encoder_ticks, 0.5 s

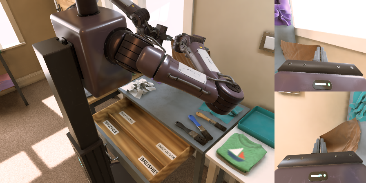R joints 47 49 -58 123 -30 -71 8, 578 -128 1146, 89 0 -46, -46 0 -89, 3. L joints 119 32 -130 121 -49 -52 80, 579 123 1145, 88 0 -47, 47 0 88, 2. Torso joints 847. Base. Camera -241 -683 1613, 45 67 -59, 78 -61 -10
2585,2606,1391,3449,1708,1242,2137,3,3406,2407,570,3430,1496,1457,2957,2,847,0,0,2048

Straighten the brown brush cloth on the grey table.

2553,2520,1504,3434,1602,1204,2134,4,3335,2399,598,3380,1515,1450,2912,3,847,0,0,2048
